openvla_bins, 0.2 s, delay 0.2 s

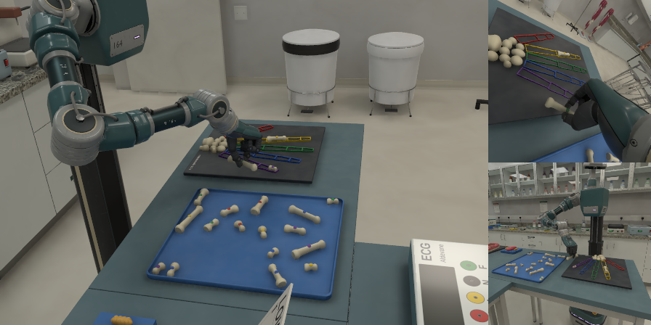R -2 -6 1349, 6 88 47, 73 -37 58, 1, tips 15 33 124, 16 55 126, 7 45 63, -10 43 56, -22 42 51. Base. Camera 687, -6 -88 -47

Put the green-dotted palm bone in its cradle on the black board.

130 110 164 126 102 114 0 128 128 128 128 128 128 128 128 128 128 128 128 128 128 128 128 128 128
